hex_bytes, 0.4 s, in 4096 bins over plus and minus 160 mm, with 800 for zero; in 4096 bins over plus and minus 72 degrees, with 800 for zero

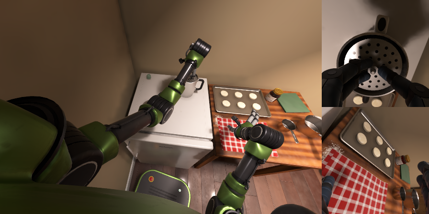R 439 610 316, 45 51 73, 60 -78 17, 126, tips 0 -75 146, 12 74 147, -12 74 147. L 187 566 621, 0 100 -1, 3 1 100, 8, tips 0 13 146, 12 -12 146, -12 -14 147. Base. Camera 1577, 0 83 55, 100 0 0

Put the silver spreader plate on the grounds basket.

8008008008008008000008008008008008008008008008008BA7966BC8038037F2B748008DA80280072B803800735804800800800
